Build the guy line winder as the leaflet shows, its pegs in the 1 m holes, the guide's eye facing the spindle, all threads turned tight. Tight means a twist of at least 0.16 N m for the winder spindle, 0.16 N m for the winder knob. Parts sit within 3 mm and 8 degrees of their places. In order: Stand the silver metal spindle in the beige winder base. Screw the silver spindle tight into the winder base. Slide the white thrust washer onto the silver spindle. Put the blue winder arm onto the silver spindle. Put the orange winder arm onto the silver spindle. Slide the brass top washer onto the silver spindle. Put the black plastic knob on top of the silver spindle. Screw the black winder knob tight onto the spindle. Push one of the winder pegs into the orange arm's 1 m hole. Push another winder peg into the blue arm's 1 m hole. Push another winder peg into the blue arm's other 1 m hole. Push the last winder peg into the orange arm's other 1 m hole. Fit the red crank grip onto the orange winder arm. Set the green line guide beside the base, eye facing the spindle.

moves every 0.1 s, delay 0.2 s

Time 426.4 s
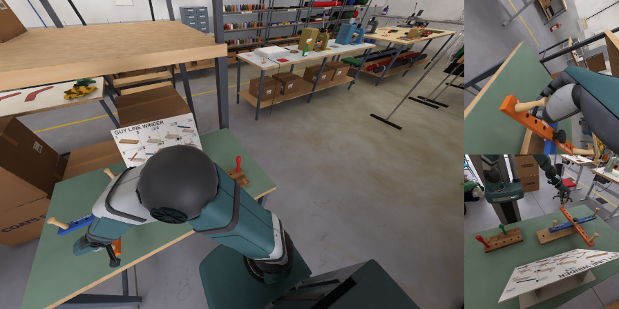C547 R385657289487595529405496470003t516535624i515561625m507545563e482547282 E475547

Rt500496500i500503500
Rt500493499i500506499m500500501
Rt500493500i500506500m500498504
Rt500496500i500503500m500499507
Rm499498508
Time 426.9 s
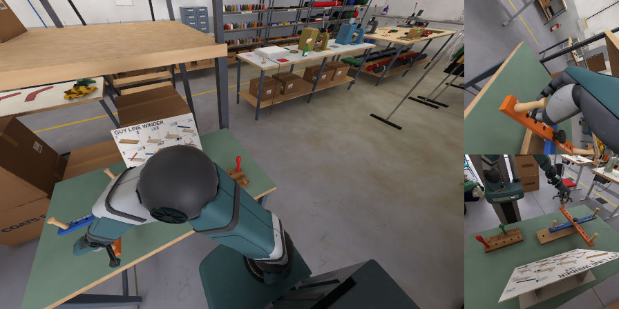C547 R385657289487595529405496470012t515528624i515567625m507544564e482546282 E475547

Rm499500506
Rm500500502
Rm500500502
Rm500500502
hold
R501498500
R502491498m500501501
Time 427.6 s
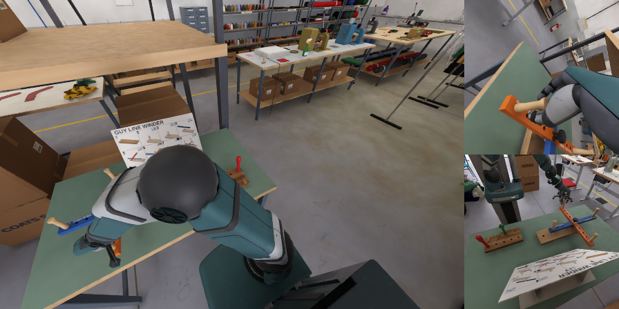C547 R385657289487595529405496470014t515526625i516567625m506543573e482546282 E475547

R504483497
R510475501
R517473510501501500500t500499500
R525477525502504500500
R531484537502506500500i500501500
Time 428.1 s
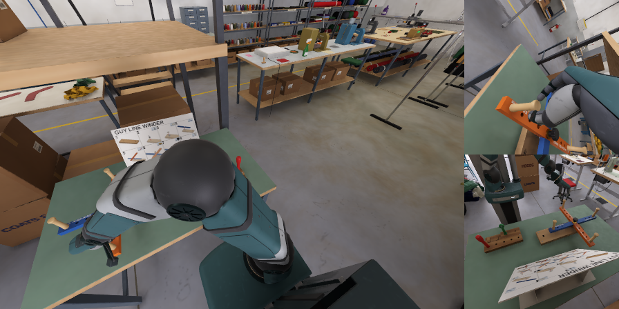C547 R389648290487595529405496470014t515526625i516567625m506544574e491542282 E475547

R534489542502508500500
R534491542502508500500t500499500
R535492543502509499500
R537494543502509499500t500499500i500501500
R538496543503509499500
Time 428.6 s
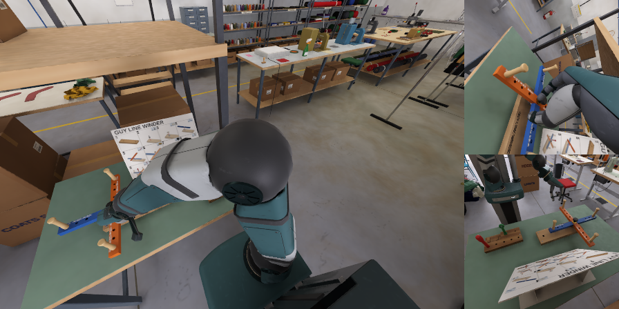C547 R406641310491594534401496484016t515525625i516568625m506544574e506537284 E475547

R539497543503510500500t500499500i500502500
R539498542503511500500
R540499541503511499500t500498500
R542500541502511498500
R543500540502512498500i499501500
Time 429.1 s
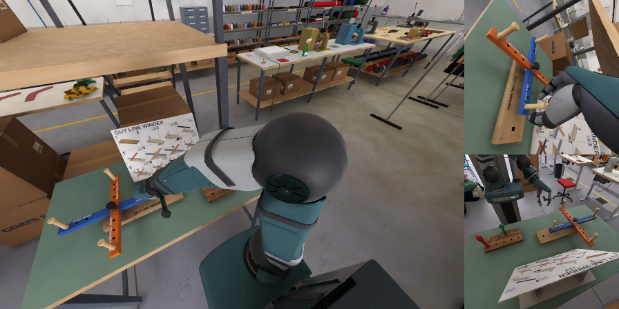C547 R427639331497592539400496502018t515524625i516570625m506544574e518535282 E475547

R544500539503512499500
R545500537503512499500t500499500
R546501537503513498500i500501500
R547502536502513498500t500499500
R547502535502513498500t500499500i500501500
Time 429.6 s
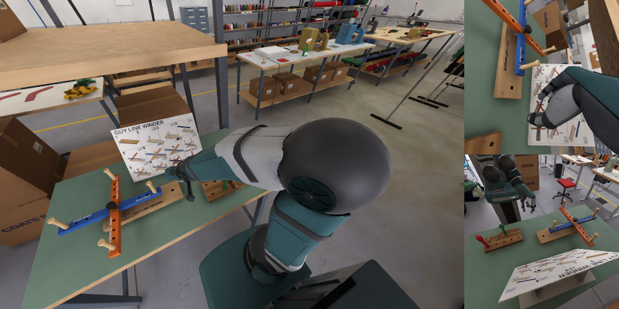C547 R450640350508591542403498524020t515522624i515571625m506544574e524535279 E475547

R548502534503513498500t500498500i500501500
R549503533503514498500i500501500
R550504532502514498500i500502500
R550506531502514498500i500501500
R550507531502514498500t500499500i500501500
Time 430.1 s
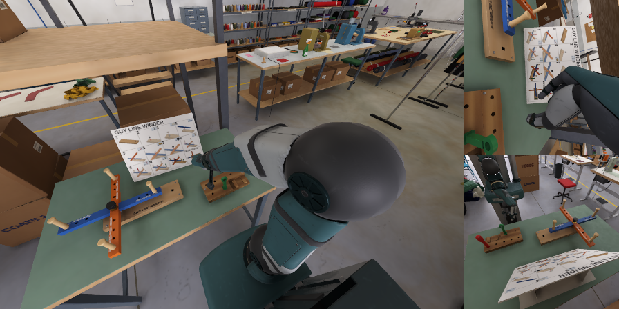C547 R474641367520589541412499547022t515521624i515573625m506544574e525535278 E475547

R551508530502513497500
R549509529502512497500i500501500
R545511526501511498500
R536513522501509498500
R524514515501506499500
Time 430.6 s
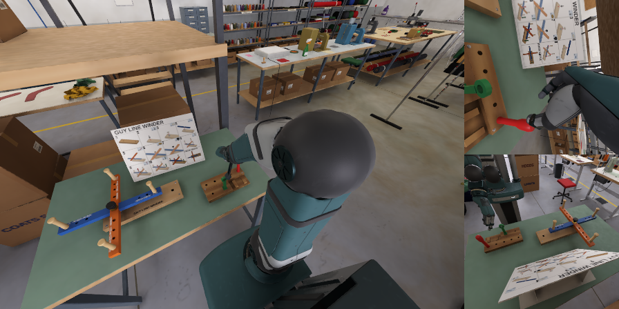C547 R498646381532587537425500566024t515520624i515574625m506544574e523535286 E475547

R513512509
R506507504
hold
hold
R501500500500500500500
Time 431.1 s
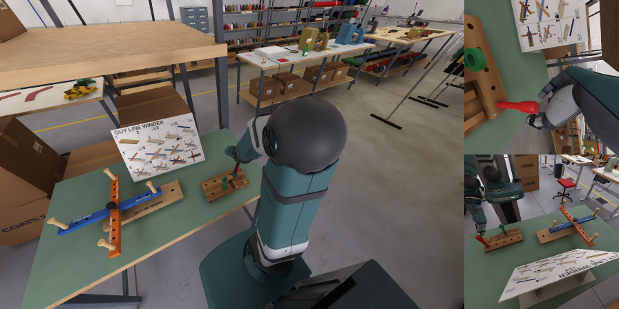C547 R505651385535587536428500570024t515520624i515574625m506544574e522536293 E475547

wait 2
R499503504
R497507510
R498511512
R502514510500501500500
R504514507
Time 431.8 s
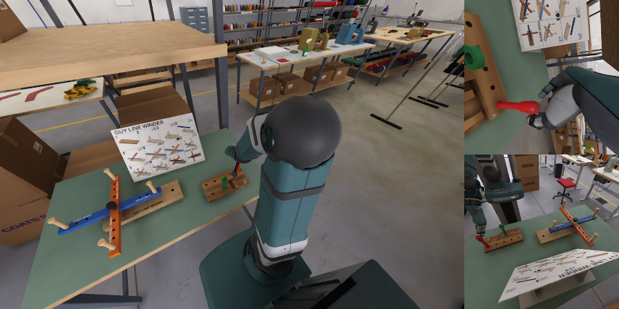C547 R504653388535587536428500570024t515520624i515574625m506544574e520537298 E475547

R504512505501501500500
R503508503500501500500
R502503501
hold
Rt501503500i500498500
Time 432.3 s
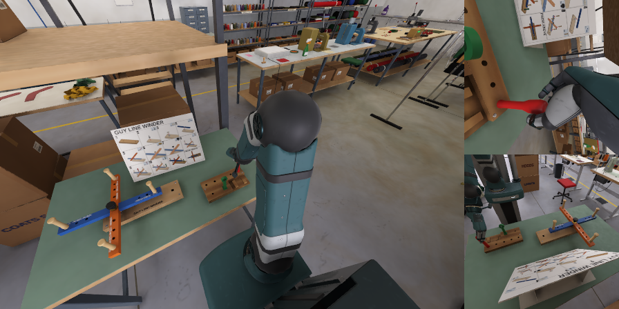C547 R506659391536587535430500571024t515520624i515574625m506544574e520539305 E475547

Rt501505500i500495500
Rt500505500
Rt500505500i500495500
Rt500504500i500495500
Rt500504500i500495500
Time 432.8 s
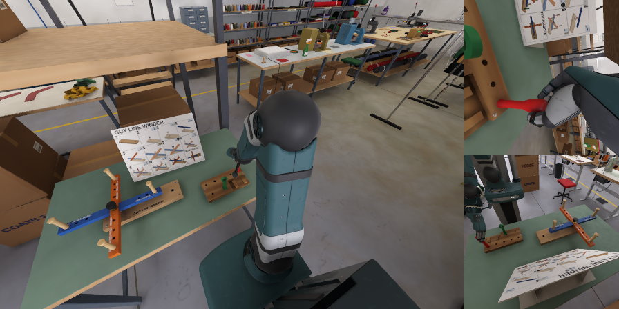C547 R506659391536587535430500571016t515525624i515570625m506544574e520539305 E475547

Rt500504500i500495500
Rt500502499i500498499
Rt501506498i501493498m500500498
Rt501511497i502489497m500500497
Rt501513497i502488497m500500497
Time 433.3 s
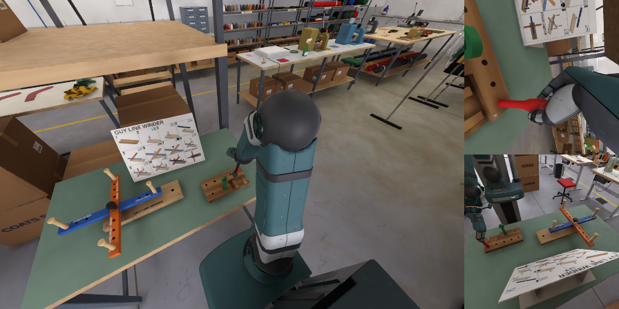C547 R506659391536587535430500571012t515527624i515566625m506544574e520539305 E475547

R500500500i501488497m500500497
Rt501513497m500500497
Rm500500497
Rm500500497
hold
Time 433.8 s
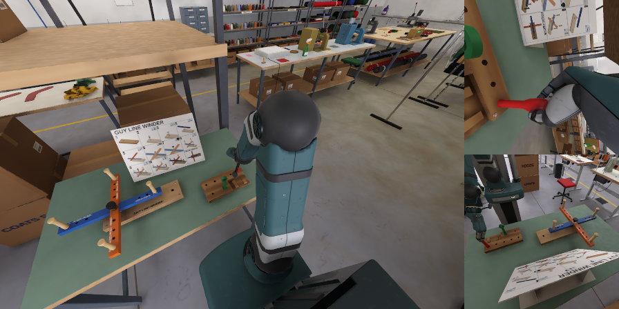C547 R506659391536587535430500571011t515529624i515565625m506544569e520539305 E475547

R500495500m500500497
R500487500
R498480499i502487496m500500497
R495475497500499500500
R484479491500495500500
R469487482500491500500m500501498
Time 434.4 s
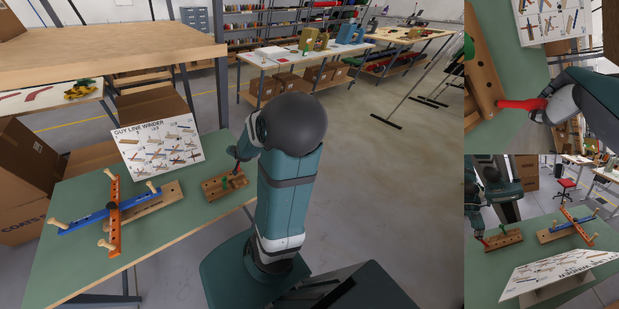C547 R505652391535587535429500571011t515529624i515565625m507544565e521537297 E475547

R459493476500488500500
R455495474500487500500
R454495473500487501500
R453495473500486501500
R453495473500486500500
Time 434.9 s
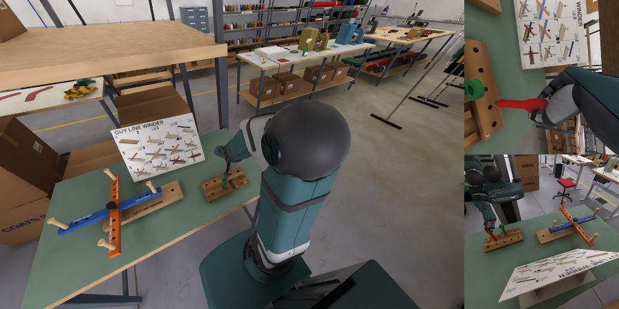C547 R487646380529586541417500556012t515528624i515565625m507545562e521535288 E475547

R452496473499486500500
R452496472499486501500
R452495472500486501500
R452495472500486501500
R452495472500486500500
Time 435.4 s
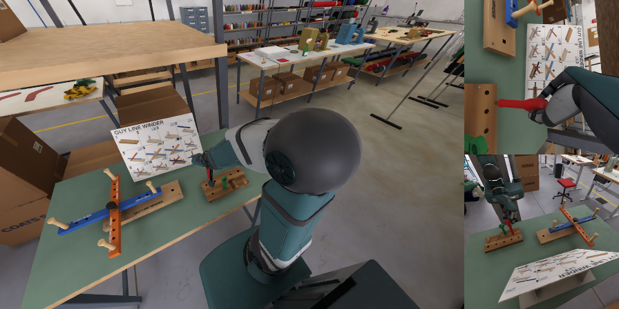C547 R463644366517586547406500533012t515528624i515565625m507545562e520535284 E475547

R452496471499486500500
R451495471499487501500
R452495471500488501500
R452495471500488501500
R453495471500488501500
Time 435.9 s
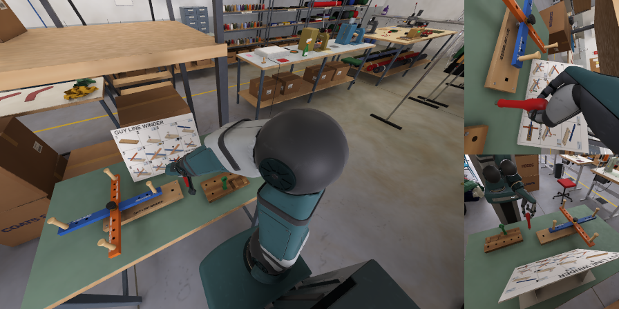C547 R438641353505587550400500509012t515528624i515565625m507545562e516536286 E475547

R452495471500488500500
R453496471499489500500
R453496471499490501500
R453495471500490501500
R453495472500491501500
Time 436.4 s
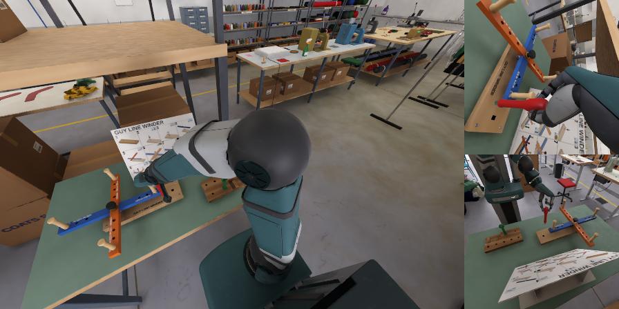C547 R413638338495587550401501488012t515528624i515565625m507545562e506537288 E475547

R453495472500491501500
R453495472500492501500
R453495471500492501500
R454495471500492500500
R459499475500494500500
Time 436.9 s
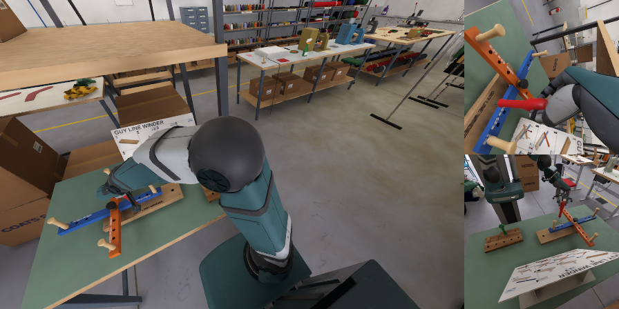C547 R388635325486587548404500472012t515528624i515565625m507545562e492542288 E475547

R466504479500495501500
R479509486500497501500
R492512494
R499510498
hold
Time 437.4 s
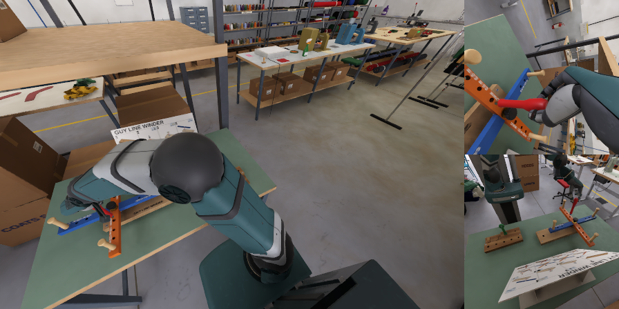C547 R372637315482587547407500463012t515528624i515565625m507545562e482547288 E475547

hold
hold
hold
R500501499
R500504499
R500505500
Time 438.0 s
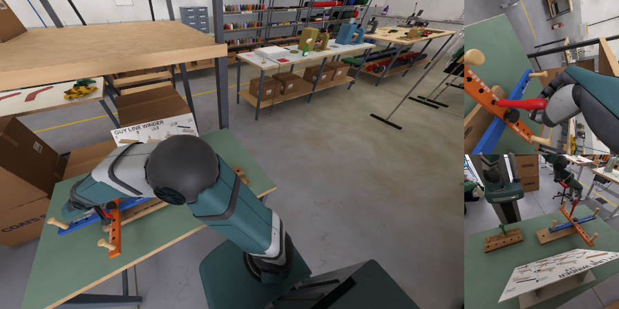C547 R371639314482587546407500463012t515528624i515565625m507545562e481547288 E475547

R500505500
R501505500
R501505500
R500505500
R500505500
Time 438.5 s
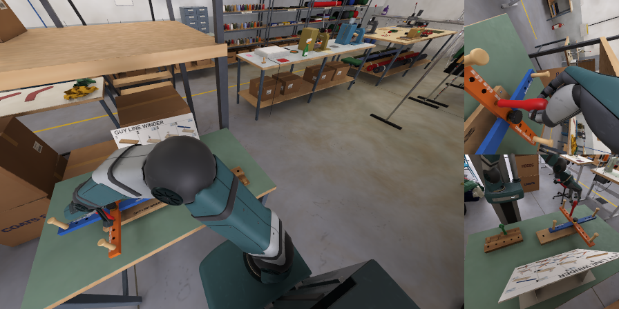C547 R372642314481587546407500463012t515528624i515565625m507545562e480548288 E475547

R500505500t500513496i502488497
R500505500
R500505500
R500504500
R501503500
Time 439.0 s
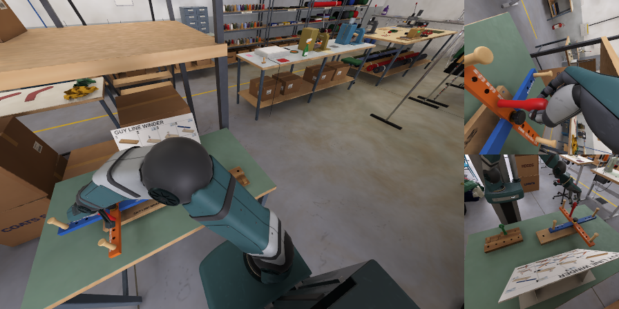C547 R371646314482587546407500463011t515529624i516565625m507545562e479549288 E475547

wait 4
Rt501512497
R500500500t501506499i501494499
Rt500499500i500501500
Rt500498500i500502500
Rt500496500i500504500
Rt500494500i500505500m500499503
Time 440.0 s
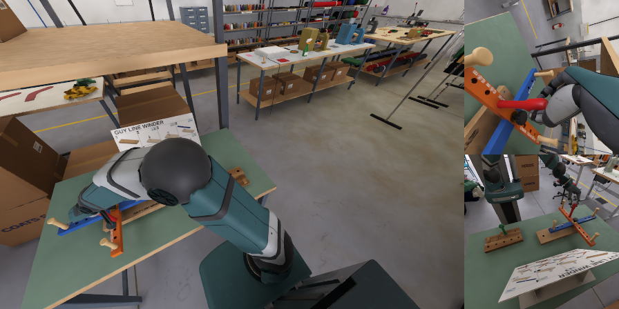C547 R371646314481587546407500463013t515527624i516567626m507545562e478549289 E475547

Rm500499506
hold
Rm500500506
Rm500500506
Rt501500500
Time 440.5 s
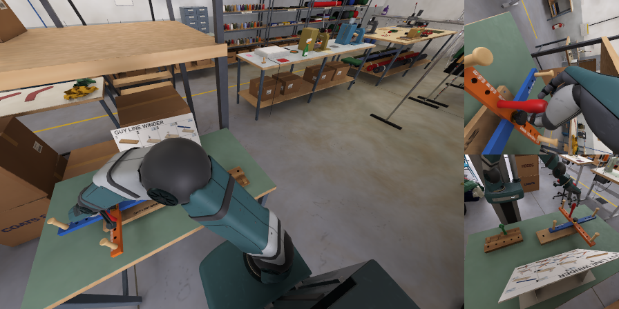C547 R371646314482587546407500463021t514521624i516572626m507544568e478549289 E475547

Rm500500503
hold
hold
R501496498
R503489494500499500500
R509482491500498499500
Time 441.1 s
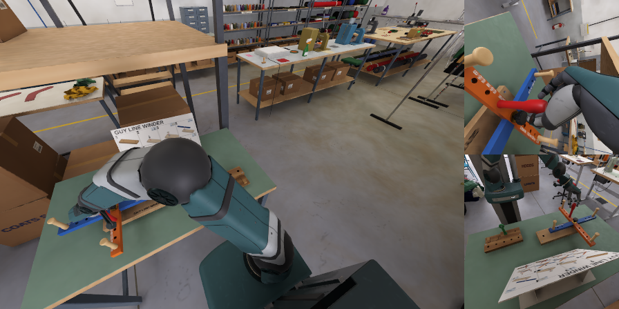C547 R372646314482587546407500463022t515521624i516572626m507544574e479549288 E475547

R516476491501498498500
R528478496502497496500
R541486504503497492500t500499500i500501500
R549491510503498490500
R550492512503498490500
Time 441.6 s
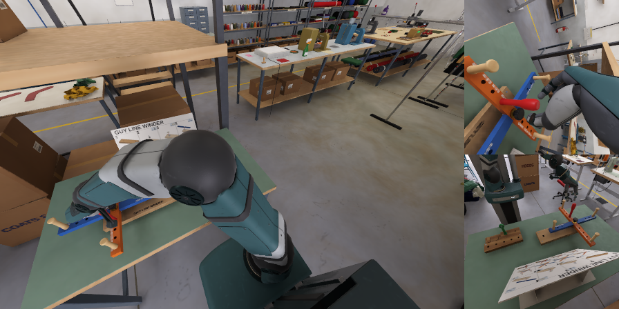C547 R384636311485586548409507459022t515521624i516572626m507544574e491542286 E475547

R550493513503498490500
R551494514503498489500
R551496515502498489500
R550496517502499489500t500499500i499501500
R550497519501500488500
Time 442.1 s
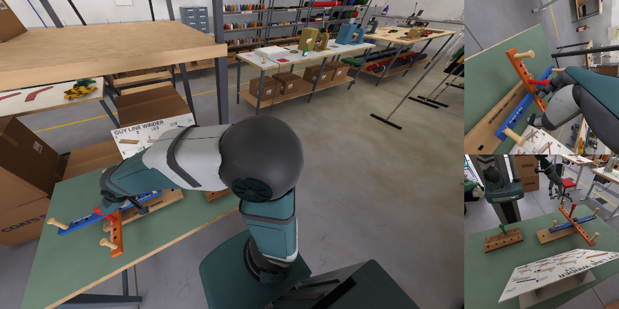C547 R411632318498585553414525456023t515520624i516573626m507544574e510536283 E475547

R550498520500500488500
R549499522500501488500t500499500
R549500524499501488500
R548501527499502488500i500501500
R547502529498503488500
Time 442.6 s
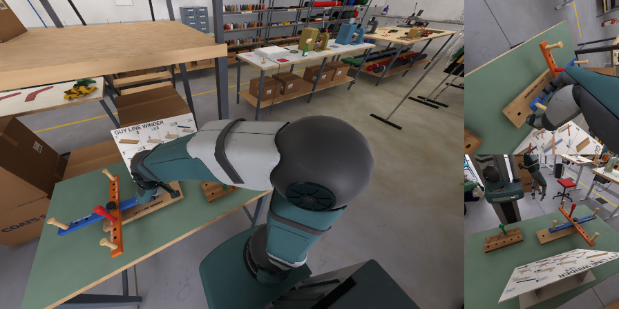C547 R438631327516583554421543457024t515519624i515574626m507544574e522535280 E475547

R545505531496504488500t500499500
R544509534495504488500
R542514535495504489500t500499500i500501500
R541519535494504490500
R538524534493504491500t500499500
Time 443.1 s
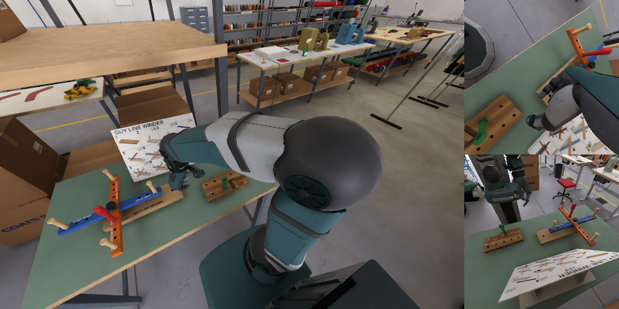C547 R462635342536581547429556458026t515519624i515575626m507544574e521535282 E475547

R534530533493504492500
R530533529494504494500
R525532523495504496500
R519526516497503498500
R512518510499503499500
